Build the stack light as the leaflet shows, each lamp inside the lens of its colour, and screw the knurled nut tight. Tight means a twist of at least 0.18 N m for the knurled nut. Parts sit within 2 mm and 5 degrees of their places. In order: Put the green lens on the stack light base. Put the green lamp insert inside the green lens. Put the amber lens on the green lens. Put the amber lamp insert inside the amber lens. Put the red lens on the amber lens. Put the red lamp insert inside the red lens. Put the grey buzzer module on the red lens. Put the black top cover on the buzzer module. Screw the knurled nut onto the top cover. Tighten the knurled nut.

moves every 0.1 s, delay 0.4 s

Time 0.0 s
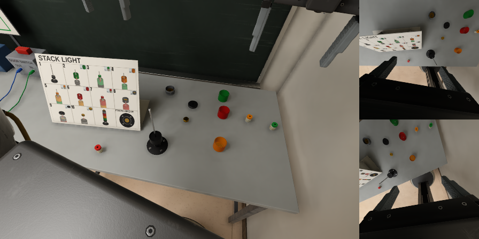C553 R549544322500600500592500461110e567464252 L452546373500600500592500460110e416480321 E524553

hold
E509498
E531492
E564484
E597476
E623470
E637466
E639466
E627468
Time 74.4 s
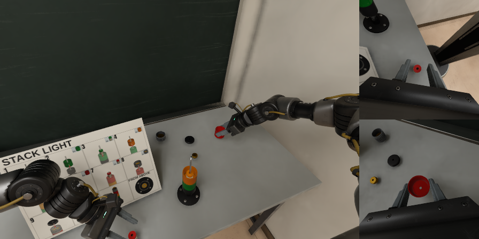C541 R547647402442577528543500590049e614562332 L464648290563577486479500402044e367585270 E483541

R476465459499483501500
R477465459500483500500e502479497
R477465459500483500500
R477465460499483500500
R477465460499483500500
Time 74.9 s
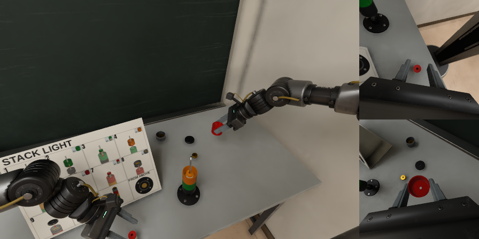C541 R537627384437577513520500598049e620552329 L464648290563577486479500402044e367585270 E483541

R477465460499482500500
R477465459499482500500
R477465459500483500500
R477469458500483501500e488480504
R476473456499482501500
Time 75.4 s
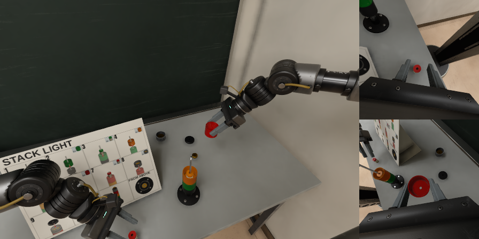C541 R526610364436577494491500600049e619543329 L464648290563577486479500402044e367585270 E483541

R476479456499483500500
R478486460499485500500
R482492466500488500500
R486496473500491500500
R490498482500494500500
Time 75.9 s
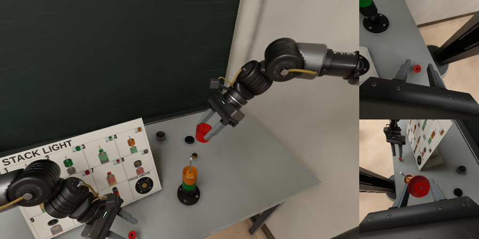C541 R515594342441577475461500592049e612533331 L464648290563577486479500402044e367585270 E483541

R494500489499496501500
hold
hold
hold
R500507500
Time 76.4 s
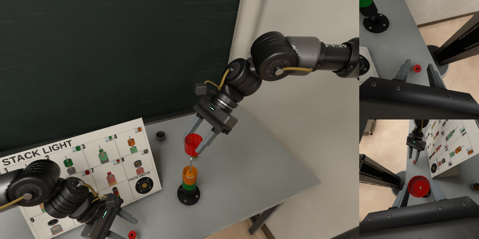C541 R507591328446577466446500584049e607531334 L464648290563577486479500402044e367585270 E483541

R500515500
R500518500
R500517500
R500518500e497504502
R500522499e497507503
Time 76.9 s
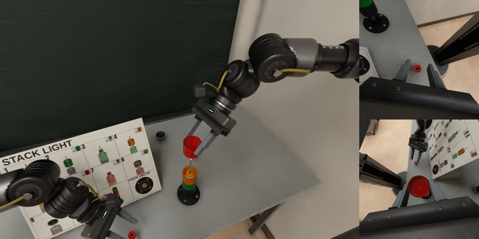C541 R507593327446576464445500584049e606533335 L464648290563577487479500402044e367585270 E483541

R500528500
R500534499
R500532500
R500526500501500500500
R500517499
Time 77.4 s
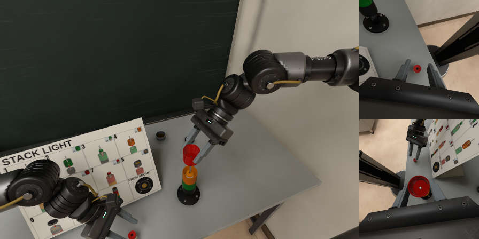C541 R507603327446576465445500584049e605538337 L464648290563577486479500402044e367585270 E483541

R500510499
R500504500
R500502500
hold
hold
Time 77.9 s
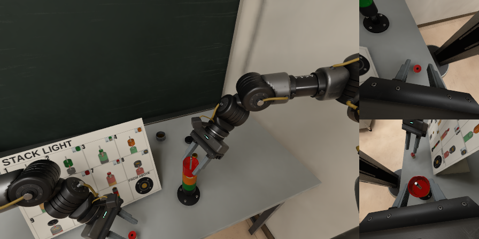C541 R507617327446577465445500584049e604545338 L464648290563577486479500402044e367585270 E483541

hold
R499500500
R499501501500501500500
R499502501500507500500
R499503501500513500500
R499503501500517500500
R500502501500516500500
